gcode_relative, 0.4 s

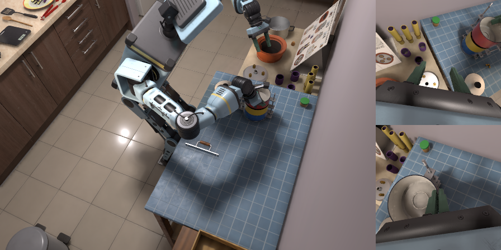R 608 -35 152, 45 34 -83, 61 -80 0, 4. L 509 295 206, 50 -34 -79, -58 -82 -1, 60. Base. Camera 764 -1016 1376, -30 49 -82, 91 41 -9

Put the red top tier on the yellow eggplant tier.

T1 G91 G1 X0.2 Y-0.1 Z-7.5 A0.2 B-0.4 C0.0 S0.3
